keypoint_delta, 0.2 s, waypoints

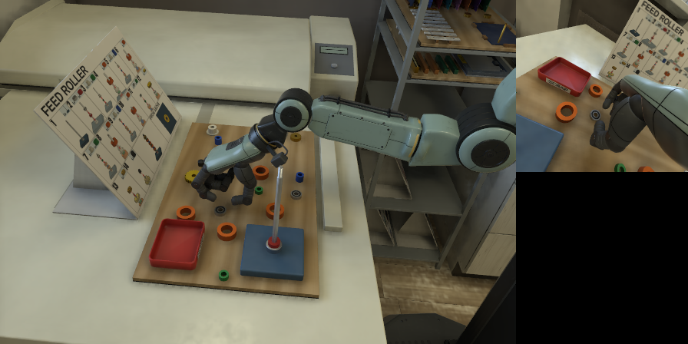R -53 629 656, -5 99 -12, -99 -3 16, 18, tips 23 31 129, 23 82 130, 8 52 89, -14 48 80. Base. Camera 663, 2 64 77, 100 -3 0

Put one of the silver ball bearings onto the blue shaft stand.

R491509492504500498496500500t500499500i500500500m500500500r500500500 B500500500
